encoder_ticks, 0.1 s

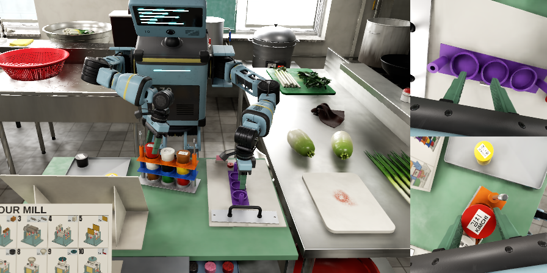R joints 123 12 -109 90 -87 87 -44, 503 -69 1014, 14 -25 -96, -87 -50 0, 55. L joints 104 36 -100 67 92 -78 -59, 596 293 911, -1 0 -100, -100 0 1, 46. Torso joints 471. Base. Camera 1737 84 1733, -88 4 -47, 4 100 3
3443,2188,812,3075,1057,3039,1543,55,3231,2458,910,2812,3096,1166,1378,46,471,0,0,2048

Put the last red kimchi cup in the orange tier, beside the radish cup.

3438,2189,808,3080,1051,3033,1548,48,3231,2458,910,2812,3096,1166,1378,46,471,0,0,2048
